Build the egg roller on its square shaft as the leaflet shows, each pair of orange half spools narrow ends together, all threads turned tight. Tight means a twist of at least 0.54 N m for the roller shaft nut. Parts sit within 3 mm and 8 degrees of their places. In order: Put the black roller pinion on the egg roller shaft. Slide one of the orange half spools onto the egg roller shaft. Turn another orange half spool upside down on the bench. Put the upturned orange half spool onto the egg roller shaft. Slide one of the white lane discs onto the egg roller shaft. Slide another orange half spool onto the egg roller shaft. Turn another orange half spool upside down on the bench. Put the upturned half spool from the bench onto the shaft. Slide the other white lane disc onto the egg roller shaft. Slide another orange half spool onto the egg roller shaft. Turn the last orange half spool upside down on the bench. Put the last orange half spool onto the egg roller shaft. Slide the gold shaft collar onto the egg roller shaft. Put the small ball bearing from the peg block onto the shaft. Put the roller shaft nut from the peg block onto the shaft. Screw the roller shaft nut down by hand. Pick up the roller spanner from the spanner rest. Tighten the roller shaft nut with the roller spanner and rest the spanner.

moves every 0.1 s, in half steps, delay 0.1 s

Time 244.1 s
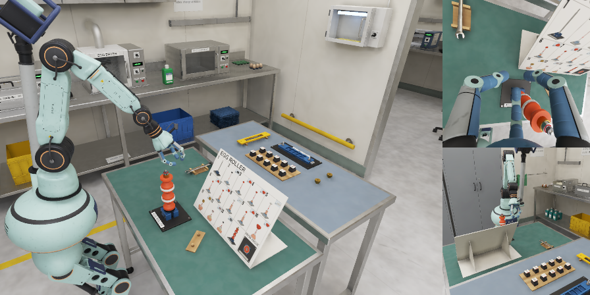C529 R453671532550586510536490407030t500477646i520512647m480512646e363555511

R514526560460420490500
R514528561459418492500
R516526560460418497500
R516526560461420499500
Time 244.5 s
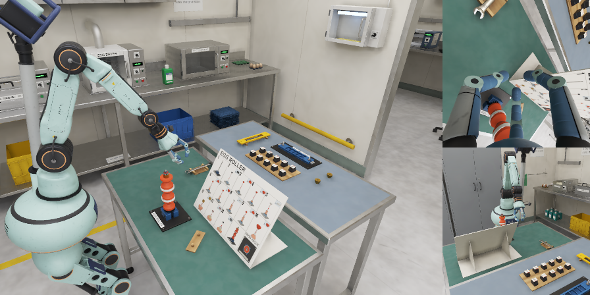C529 R456677545547587515580465452030t500477646i520512647m480512646e372559516

R516526560462418502500
R516526560463418505500
R518526561463416505500
R519526559465416504500
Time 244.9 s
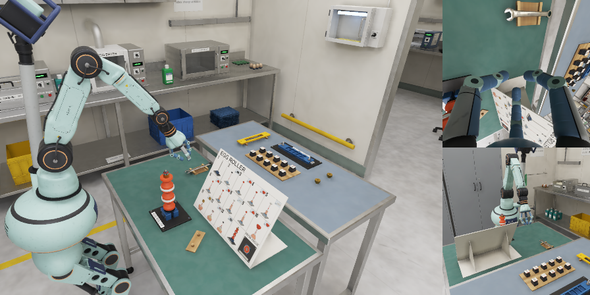C529 R459683557536592515591462517030t500477646i520512647m480512646e382565522

R519526559467414505500
R517524559472416504500
R517526559473412505500
R517526559475414506500
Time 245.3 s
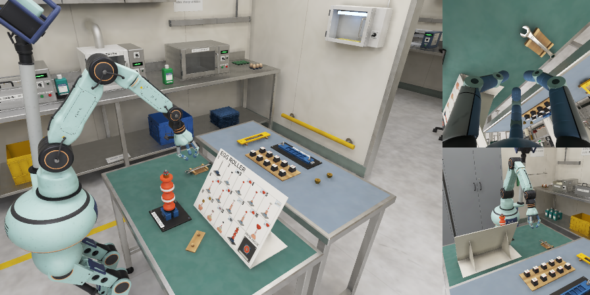C529 R463689570523597512561476576030t500477646i520512647m480512646e391573531

R519526559477412507500
R519526559479412508500
R519528559481412509500
R518530561482412509500
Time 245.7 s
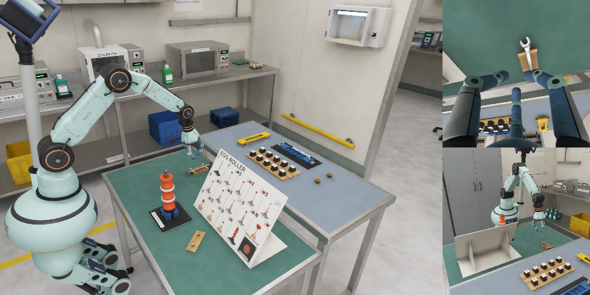C529 R466694583511599506501494600030t500477646i520512647m480512646e400586540

R517542559487416509500
R514556551490424508500
R510552531495452506500
R506538511498482504500
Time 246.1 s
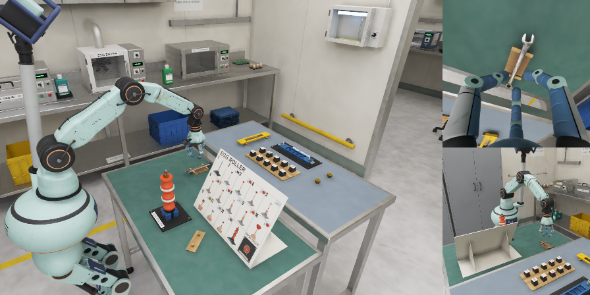C529 R469704595501600500446501584030t500477646i520512647m480512646e407603549

R502522501500496500500
R500512500
hold
hold
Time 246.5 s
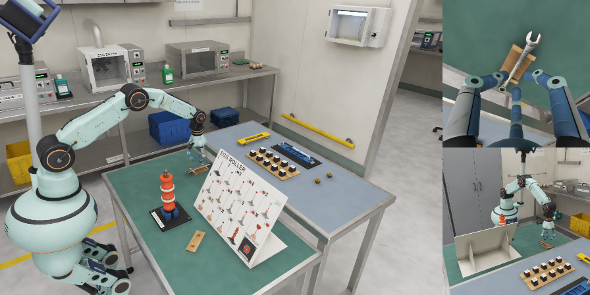C529 R470709595500600500442500582030t500477646i520512647m480512646e408605550

hold
R498514499t500501500i500499500
R496530498
R496540498
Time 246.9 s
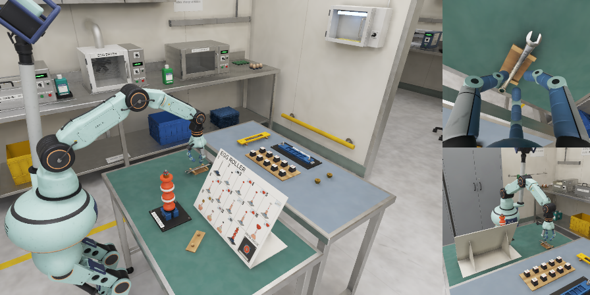C529 R469712595500600500442500582029t500477646i520511647m480512646e408606550

R497544501
R497542501
R500534500
R500526500
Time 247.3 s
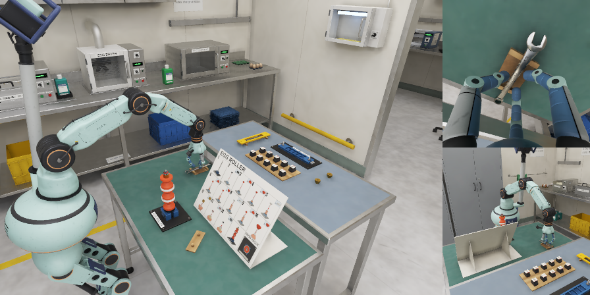C529 R469720595500600500442500582029t500478646i520511647m480512646e410611551

R500520500
R500512500
hold
R500502500
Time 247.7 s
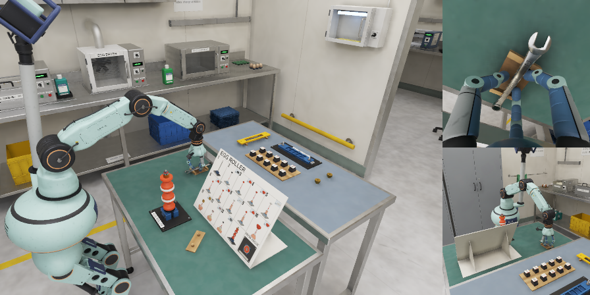C529 R469723595500600500442500582029t500478646i520511646m480512646e410612552

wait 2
R500498500i499501500
R500494500
hold
R500498500
Rt500504500i496497500m504498500
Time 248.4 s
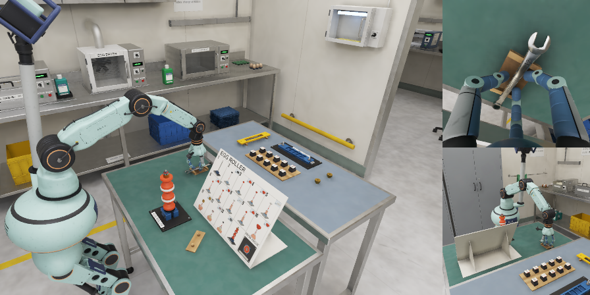C529 R469722595500600500442500582029t500478646i519512646m480512646e410612551

hold
Rt500505500m504497500
Rt500502500i499499500m502499500
Rt500511495i486491493m514492493
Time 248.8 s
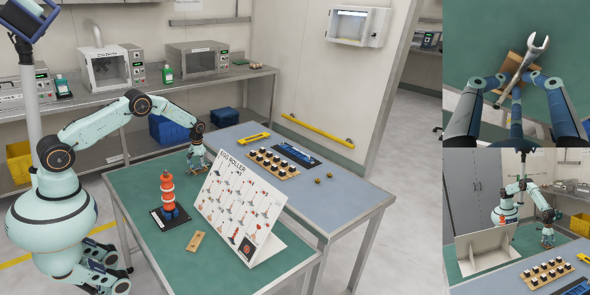C529 R469722595500600500442500582021t500482647i516510647m484510647e410612551

Rt500521488i474484482m526485482
Rt500525484i471482476m528482477
Rt500522487i481486484m518486485
Rt500521488i483487486m516487487
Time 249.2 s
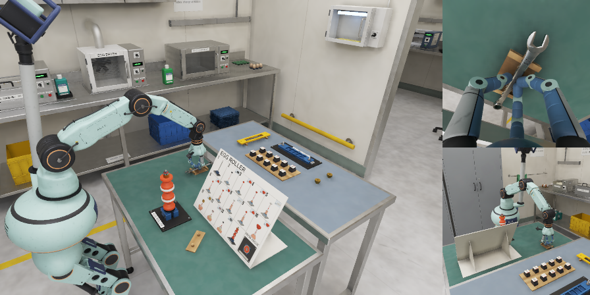C529 R469722595500600500442500582005t500485645i505506641m495506641e410612551

Rt500521489i483487487
hold
hold
Rt500523487i480485484m519485484
Rt500526484i477483480m522483480
